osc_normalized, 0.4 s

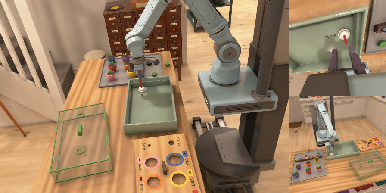R 507 66 108, 0 0 -100, -1 -100 0, 25. Base. Camera 433 1175 760, 5 -82 -57, -99 2 -11

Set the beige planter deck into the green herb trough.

[-0.081, 0.600, -0.019, 0.004, -0.015, 0.012, -0.68, 0.000, 0.000, 0.000]
